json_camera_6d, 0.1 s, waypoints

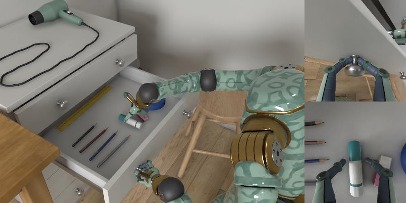R -88 58 1049, -44 50 75, 53 -53 66, 32, tips 0 -21 96, 0 22 97. L -37 207 863, -49 -11 86, 45 -88 15, 6, tips 0 9 94, 0 -8 94. Camera 1263, 2 -77 -64
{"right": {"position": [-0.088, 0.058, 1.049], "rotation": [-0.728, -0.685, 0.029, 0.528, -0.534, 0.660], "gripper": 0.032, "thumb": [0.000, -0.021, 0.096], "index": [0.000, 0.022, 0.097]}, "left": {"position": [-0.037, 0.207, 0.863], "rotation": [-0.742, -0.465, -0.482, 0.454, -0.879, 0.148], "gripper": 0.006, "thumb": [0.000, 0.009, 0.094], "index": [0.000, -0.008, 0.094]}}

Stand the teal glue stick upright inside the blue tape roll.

{"right": {"position": [-0.093, 0.067, 1.060], "rotation": [-0.726, -0.687, 0.021, 0.527, -0.537, 0.659], "gripper": 0.021, "thumb": [0.000, -0.015, 0.096], "index": [0.000, 0.015, 0.097]}, "left": {"position": [-0.036, 0.207, 0.863], "rotation": [-0.738, -0.474, -0.481, 0.469, -0.872, 0.140], "gripper": 0.000, "thumb": [0.000, -0.004, 0.087], "index": [0.000, 0.010, 0.085]}}
